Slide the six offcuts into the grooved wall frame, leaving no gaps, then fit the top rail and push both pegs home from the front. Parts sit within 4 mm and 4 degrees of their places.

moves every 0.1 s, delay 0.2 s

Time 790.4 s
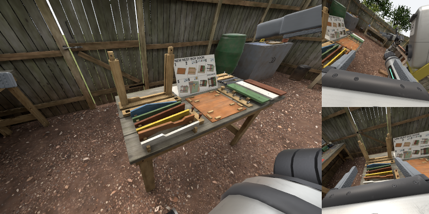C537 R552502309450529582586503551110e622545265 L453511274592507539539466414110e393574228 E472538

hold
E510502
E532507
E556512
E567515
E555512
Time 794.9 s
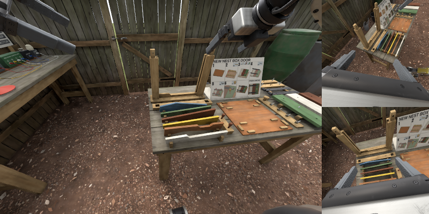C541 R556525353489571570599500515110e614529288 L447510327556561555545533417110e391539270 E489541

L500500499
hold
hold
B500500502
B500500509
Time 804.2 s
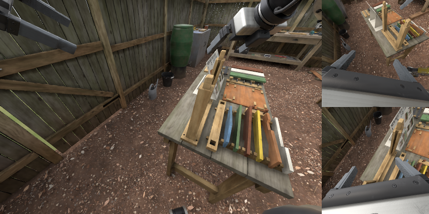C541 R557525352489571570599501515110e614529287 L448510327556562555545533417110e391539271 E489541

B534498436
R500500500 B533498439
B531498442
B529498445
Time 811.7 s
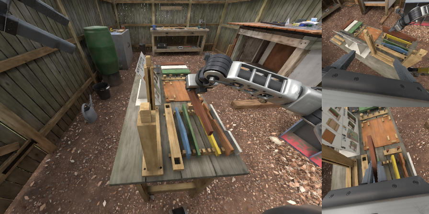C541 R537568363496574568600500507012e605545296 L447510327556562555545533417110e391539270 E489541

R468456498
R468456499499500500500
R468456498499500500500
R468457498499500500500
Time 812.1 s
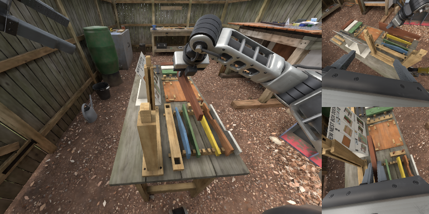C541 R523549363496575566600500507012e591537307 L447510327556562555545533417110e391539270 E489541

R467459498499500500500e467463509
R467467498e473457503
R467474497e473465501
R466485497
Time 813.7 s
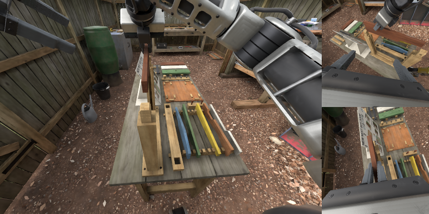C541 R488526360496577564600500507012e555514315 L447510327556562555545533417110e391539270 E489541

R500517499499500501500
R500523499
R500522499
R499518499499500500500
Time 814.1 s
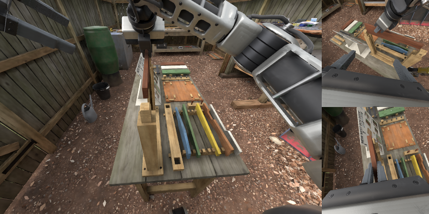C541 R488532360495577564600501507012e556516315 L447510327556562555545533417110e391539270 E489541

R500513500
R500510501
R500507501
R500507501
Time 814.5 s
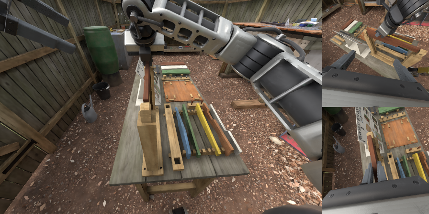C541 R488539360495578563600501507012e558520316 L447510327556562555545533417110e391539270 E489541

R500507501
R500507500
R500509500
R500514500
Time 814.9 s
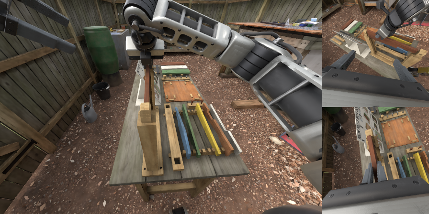C541 R488542360495578563600501507012e558522316 L447510327556562555545533417110e391539270 E489541

R500522500
R500529499
R500536499
R500542500
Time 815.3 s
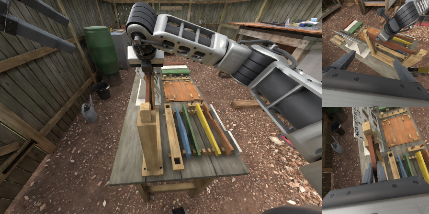C541 R488550360495578563600501507012e559525316 L447510327556562555545533417110e391539270 E489541

R500545500
R500545500
R500545499
R500545499
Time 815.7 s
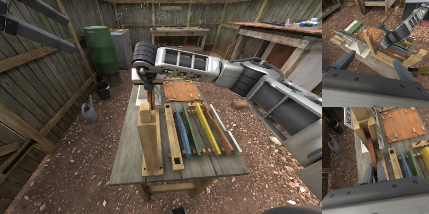C541 R488568360495578563600501507012e561534317 L447510327556562555545533417110e391539270 E489541

R500545500
R500545500
R500544500
R500543500
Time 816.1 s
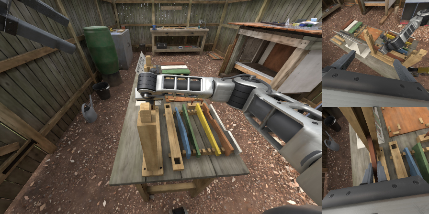C541 R488587360495578563600501507012e562544316 L447510327556562555545533417110e391539270 E489541

R500537499
R500529499
R500518500
R500510500
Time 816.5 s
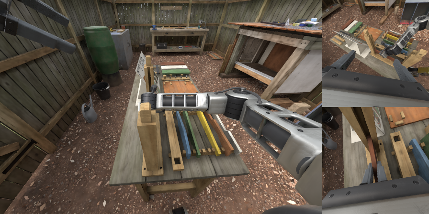C541 R488605360495578563600501507012e561553313 L447510327556562555545533417110e391539270 E489541

R500504500
hold
hold
R500501500500501500519
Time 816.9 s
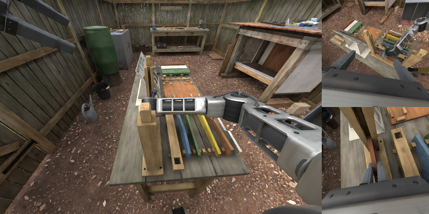C541 R488609360495578563600501507012e561556313 L447510327556562555545533417110e391539270 E489541

hold
hold
hold
R500495500
R500487500e502491503
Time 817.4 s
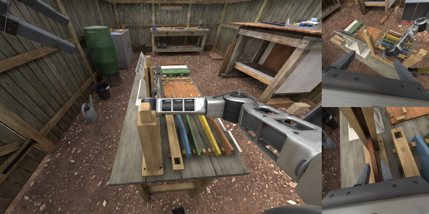C541 R488609360495578563600501506031e561556313 L447510327556562555545533417110e391539270 E489541

R502476500e505485504
R505465500
R514464501
R529474503500500500500
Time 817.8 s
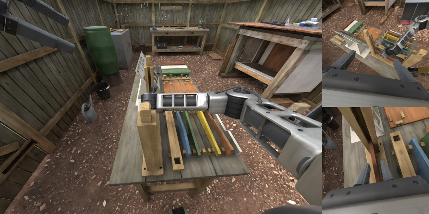C541 R489602360495578563600501506031e561553314 L447510327556562555545533417110e391539270 E489541

R542487503499500500500
R550496501498500500500
R553501498496500500500
R553504496493500499500
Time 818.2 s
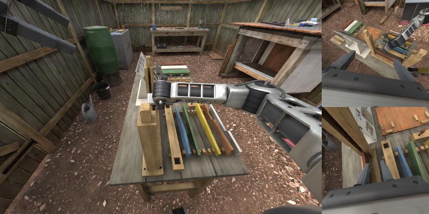C541 R502592361495578562600501506031e573547313 L447510327556562555545533417110e391539270 E489541

R553506494491500499500e543489480
R553508491489500499500e540489478
R554508489488500499500
R553508489487500499500
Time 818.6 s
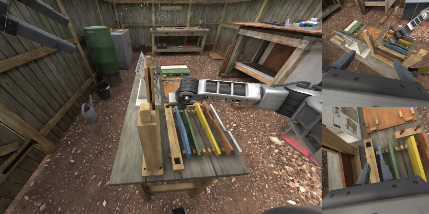C541 R525594359496584554600501506031e593544305 L447510327556562555545533417110e391539270 E489541

R553508489487500499500
R553509489488500499500
R553509489488500499500
R553508489487500498500
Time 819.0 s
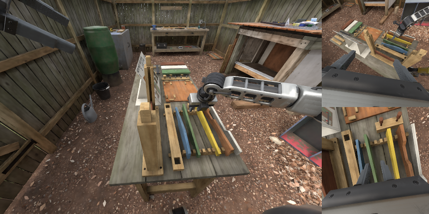C541 R548597354497593537600501506031e608541294 L447510327556562555545533417110e391539271 E489541

R553508489488500498500
R551507490488499499500
R545506491489500499500
R537505492491500499500
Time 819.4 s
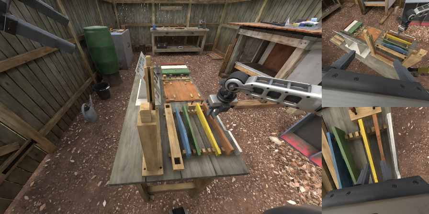C541 R571601349499598520600500507031e616539284 L447510327556562555545533417110e391539271 E489541

R527504494494500499500
R518503496496500499500
R509501498
R504500499
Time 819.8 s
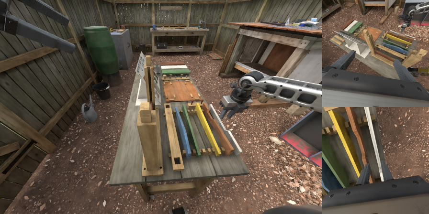C541 R585603346499600509600500507031e620538279 L447510327556562555545533417110e391539271 E489541

R501500500
hold
hold
R499504500
R499508501
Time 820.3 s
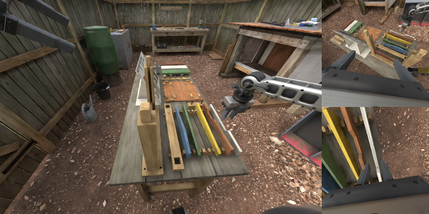C541 R587603346500600508600500507031e620538278 L447510327556562555545533417110e391539271 E489541

R500515501
R500521501
R500525501
R500526502e496504506
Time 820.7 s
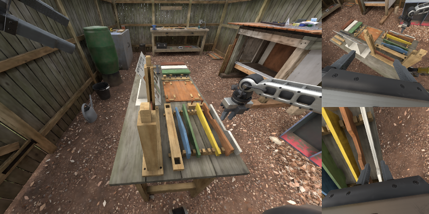C541 R587608346500600508600500507031e619539279 L447510327556562555545533417110e391539271 E489541

R500525502
R500523502500500500500
R500518501
R499510501500500500470
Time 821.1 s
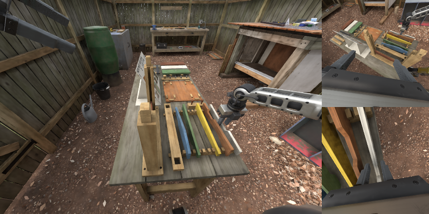C541 R587617347500600508600500507031e618541281 L447510327556562555545533417110e391539270 E489541

R500504500
hold
hold
R500500500
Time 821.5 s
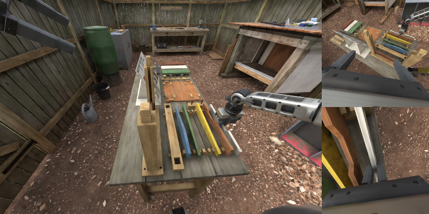C541 R587622347500600507600500507011e617543282 L447510327556562555545533417110e391539271 E489541

R500493500
R500483500
R500467500
R499454500500499500500
R494448500500494500500
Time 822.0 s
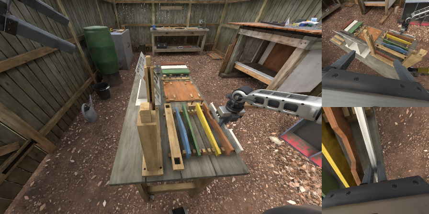C541 R587617347500600507600500507011e617542282 L447510327556562555545533417110e391539270 E489541

R487449499499487500500
R477453498499477500500
R467457498500468500500
R462460498500463500500
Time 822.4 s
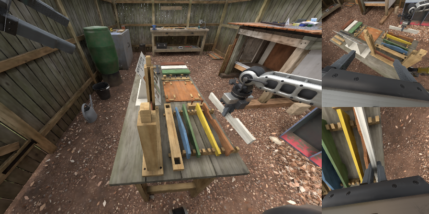C541 R583596347499600507598500520011e619537280 L447510327556562555545533417110e391539271 E489541

R460460498500461500500e488490519
R459460497499460501500e485489521
R460460497499460501500e481489523
R460461497500460500500e478488524
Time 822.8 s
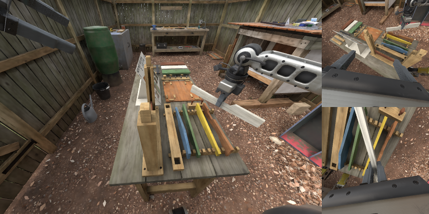C541 R566578346495600506572499569011e615534286 L447510327556562555545533417110e391539270 E489541

R460461497500460500500
R462463497500460500500
R464466497500460500500e474481520
R467471497501460500500e475475516
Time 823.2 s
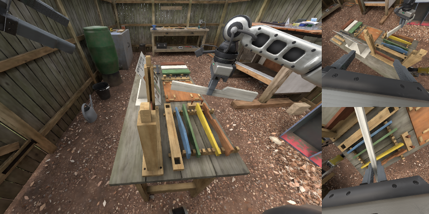C541 R549561344493600501521500598011e606528296 L447510327556562555545533417110e391539270 E489541

R470473497501461499500e476471512
R472477498501461499500e477472509
R473480498501460499500e478472506
R474481498502460499500e477475505
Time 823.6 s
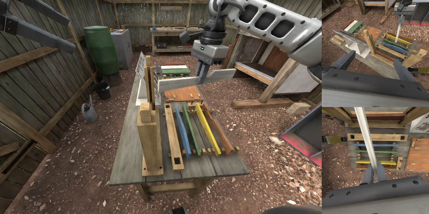C541 R534548343495600498456499590011e593516305 L447510327556562555545533417110e391539270 E489541

R474480499502460499500e476477504
R474481499501460499500e475477503
R474481499501461499500e475480502
R474482498502463499500e475482501
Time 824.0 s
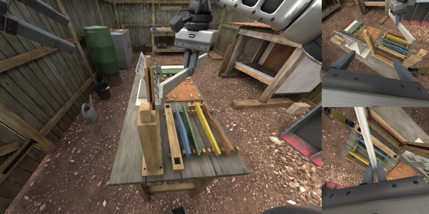C541 R523540342498600498413499549011e582505306 L447510327556562555545533417110e391539270 E489541

R472484498502466499500e473483501
R469488498501473500500e471488502
R465493498501482500500
R463498498501491500500
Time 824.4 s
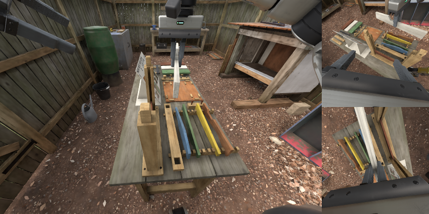C541 R512533342500600500400500506011e573500307 L447510327556562555545533417110e391539270 E489541

R463501497500497500500
R467502497
R473501498
R482501499
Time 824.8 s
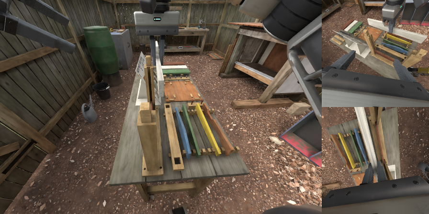C541 R497532341500600500400500493011e559498309 L447510327556562555545533417110e391539271 E489541

R489501499
hold
hold
hold
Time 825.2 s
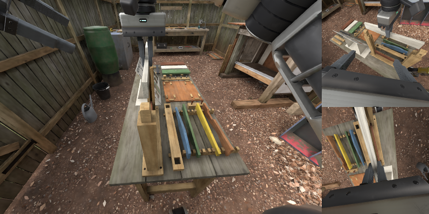C541 R490533340500600500400500493011e551498309 L447510327556562555545533417110e391539270 E489541

R500504500
R499509500
R498517501501499501500
R498522501
R499521501501500501500
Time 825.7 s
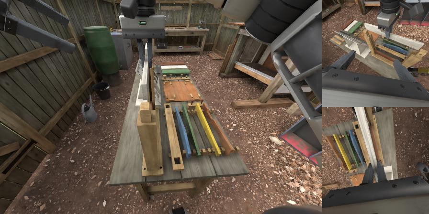C541 R489535340500600500400500494011e552499309 L447510327556562555545533417110e391539271 E489541

R499516500
R500512499
R500510499
R500510499
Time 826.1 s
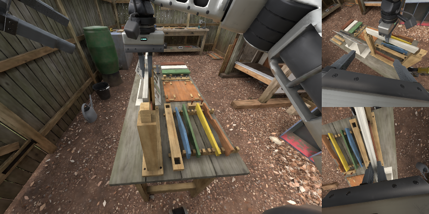C541 R489543340499600501400499493011e554502311 L447510327556562555545533417110e391539270 E489541

R500509499e502500500
R500509499
R500508499
R500510500
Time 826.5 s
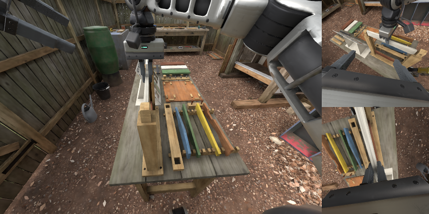C541 R489548340499600501400499493011e555504311 L447510327556562555545533417110e391539270 E489541

R500513500
R500520500
R499527500
R499534501
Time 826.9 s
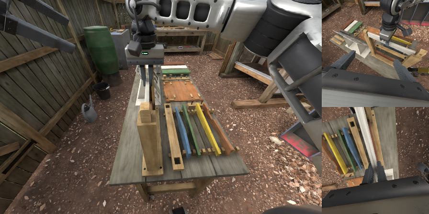C541 R489552340499600502400499493011e556505312 L447510327556562555545533417110e391539271 E489541

R499540500
R500543499
R500544499
R499543500
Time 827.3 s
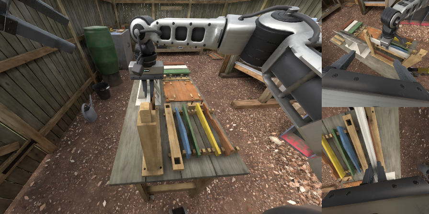C541 R489566340499600501400499493011e557512314 L447510327556562555545533417110e391539271 E489541

R499543500
R499543500e496518503
R500542500
R500535500
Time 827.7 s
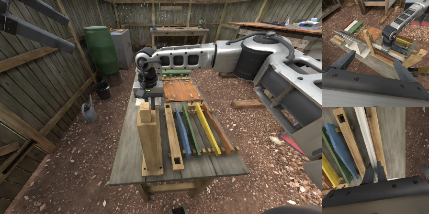C541 R489587340499600501400499493011e557523316 L447510327556562555545533417110e391539271 E489541

R500527500
R499517500
R499509500
R499504500
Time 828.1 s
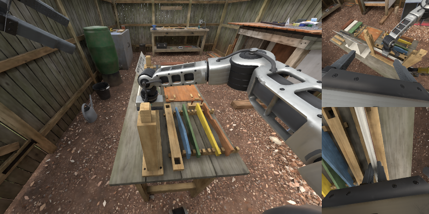C541 R489601340499600501400499493011e556528317 L447510327556562555545533417110e391539270 E489541

hold
hold
hold
R500500500500500500519
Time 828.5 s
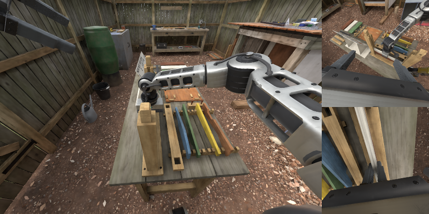C541 R489603340499600501400499493011e555530317 L447510327556562555545533417110e391539270 E489541

hold
R500500500
hold
R500495500
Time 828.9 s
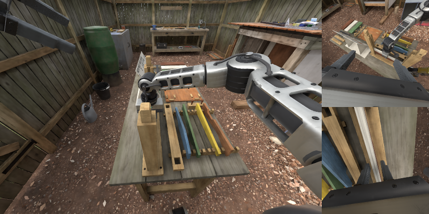C541 R489603340499600501400499493030e555530317 L447510327556562555545533417110e391539270 E489541

R500488500
R501477500500501500500
R502465500500503500500
R506464501500509500500
R513475501500519500500
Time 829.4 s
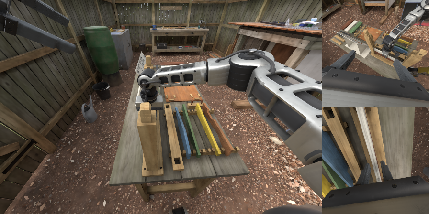C541 R489598340499600501400499493030e556527317 L447510327556562555545533417110e391539270 E489541

R520487501500528500500
R523494502500534500500e519491497
R524498502500537500500e520492496
R525499502500538500500e520494496
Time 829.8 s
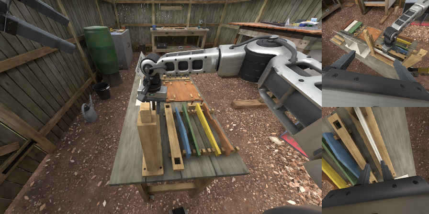C541 R494587340499600502402499519030e562521316 L447510327556562555545533417110e391539270 E489541

R525500502500538499500e521496495
R525499502500537499500e519496495
R525499502500537500500e520496494
R525499502500538500500e521496493
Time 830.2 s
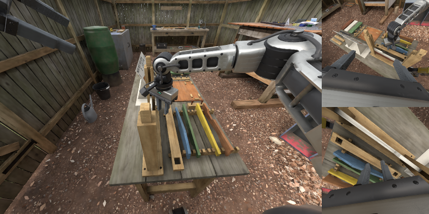C541 R505586341500600502427498568030e571518314 L447510327556562555545533417110e391539270 E489541

R523501502500538501500e520498493
R519503502502537503500e521499492
R516506503504536506500e523501491
R512510504506535509500
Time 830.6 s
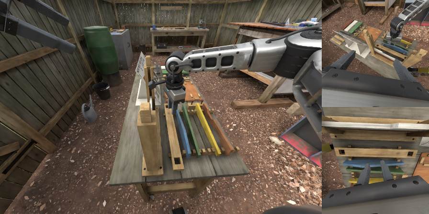C541 R515586342500600502474498597030e579517311 L447510327556562555545533417110e391539270 E489541

R509512504508534511500
R507514504510534511500
R507514504510534512500
R507514505510534512500
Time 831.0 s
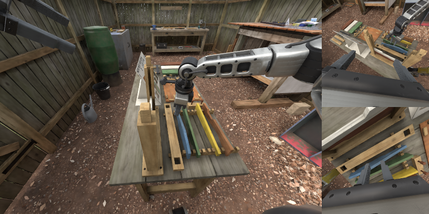C541 R521590343491599513527490596030e589519307 L447510327556562555545533417110e391539270 E489541

R508513505510535512500
R508513505510535512500
R509513505510534512500
R509512505510533512500e503514499
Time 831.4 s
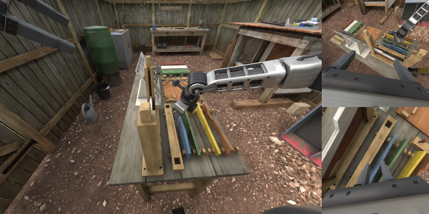C541 R524596346486592536576486563030e597524303 L447510327556562555545533417110e391539270 E489541

R508511504509529511500
R506509503508524509500
R505506502506518506500
R503504501503511504500
